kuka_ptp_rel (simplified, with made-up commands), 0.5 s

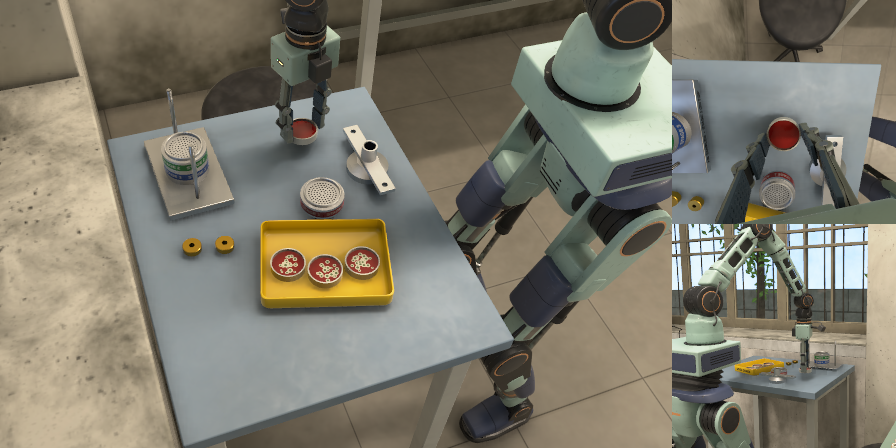R joints 17 38 -8 112 10 30 39, 444 -185 59, 1 0 -100, -95 -31 -1, 54. Torso joints 404. Base. Camera 733 699 929, -24 -58 -78, -95 32 5

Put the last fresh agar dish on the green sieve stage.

PTP_REL {A1 -4.67, A2 3.63, A3 -1.50, A4 -18.49, A5 -0.86, A6 14.97, A7 6.05}
GRIP(51.5)
